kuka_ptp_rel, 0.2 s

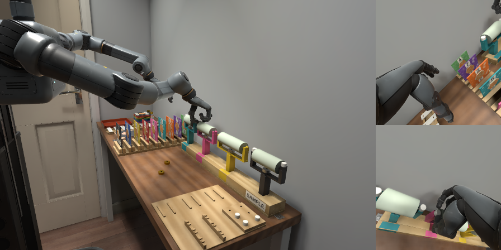R joints 61 23 -67 75 30 -72 73, 686 14 164, 0 0 -100, 100 -8 0, 8, tips 17 29 107, 25 63 109, 6 44 75, -13 41 67. L joints 55 95 -70 100 -101 37 -150, 564 361 208, 0 0 -100, -100 -2 0, 96, tips 17 13 122, 29 -106 123, 6 -107 125, -18 -107 121. Torso joints 740. Base. Camera 325 -980 476, 28 92 -29, 96 -28 2

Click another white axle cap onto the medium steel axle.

R: PTP_REL {A1 0.40, A2 0.13, A3 0.40, A4 0.45, A5 0.47, A6 -0.42, A7 -0.66}
R: GRIP(7.8)
